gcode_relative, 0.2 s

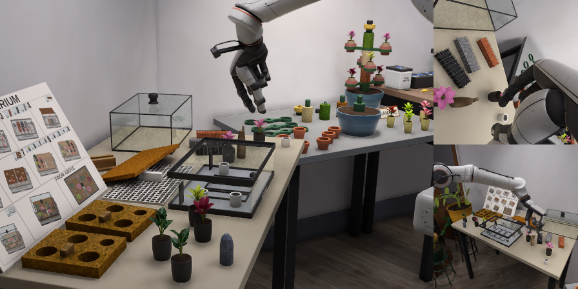R 810 -45 153, -25 -27 -93, 90 -41 -13, 12, tips 22 40 177, 30 95 178, 8 52 100, -13 48 93, -28 48 86. Base. Camera -283 1081 526, 71 -63 -30, -66 -75 0

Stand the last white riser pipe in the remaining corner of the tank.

G91 G1 X12.4 Y-28.8 Z-6.9 A-6.5 B-2.6 C-3.3 S12.2
